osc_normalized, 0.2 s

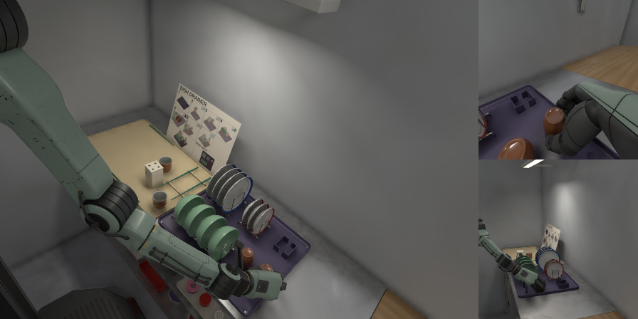R 562 -407 848, 50 35 -79, 57 -82 0, 47, tips 20 22 149, 31 87 150, 8 88 149, -13 52 67. Base. Camera 60 -622 1729, 59 51 -63, 74 -65 16

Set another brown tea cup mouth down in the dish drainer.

[0.000, 0.000, 0.000, 0.000, 0.000, 0.000, 0.42, 0.003, -0.070, 0.010, 0.000, 0.025, 0.004, 0.001, 0.034, 0.012, 0.000, 0.000, 0.000, 0.000, 0.000, 0.000]
